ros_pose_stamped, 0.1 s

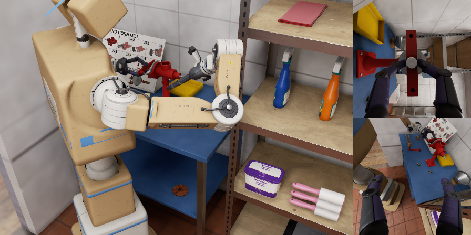R 355 -28 416, -18 76 -63, 96 28 7, 126, tips 0 -74 146, 0 74 147. L 414 522 201, 87 -50 -2, 2 -2 100, 18, tips 0 17 145, 0 -17 146. Base. Camera -214 -1123 1104, 36 74 -57, 89 -45 -2
right_pose: {position: {x: 0.3554, y: -0.0284, z: 0.4156}, orientation: {x: -0.528, y: -0.732, z: -0.281, w: 0.326}}
right_gripper: {position: 0.1261}
right_thumb: {thumb_x: 0.0000, thumb_y: -0.0744, thumb_z: 0.1461}
right_index: {index_x: 0.0000, index_y: 0.0736, index_z: 0.1467}
left_pose: {position: {x: 0.4136, y: 0.5219, z: 0.2009}, orientation: {x: 0.621, y: 0.356, z: 0.353, w: 0.603}}
left_gripper: {position: 0.0181}
left_thumb: {thumb_x: 0.0000, thumb_y: 0.0175, thumb_z: 0.1453}
left_index: {index_x: 0.0000, index_y: -0.0172, index_z: 0.1460}
base: {forward: 0.0000, left: 0.0000, turn_left: 0.000}

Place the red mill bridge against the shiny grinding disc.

right_pose: {position: {x: 0.3554, y: -0.0285, z: 0.4156}, orientation: {x: -0.528, y: -0.732, z: -0.281, w: 0.327}}
left_pose: {position: {x: 0.4137, y: 0.5203, z: 0.2006}, orientation: {x: 0.621, y: 0.356, z: 0.353, w: 0.603}}
left_gripper: {position: 0.0032}
left_thumb: {thumb_x: 0.0000, thumb_y: 0.0029, thumb_z: 0.1393}
left_index: {index_x: 0.0000, index_y: 0.0047, index_z: 0.1366}
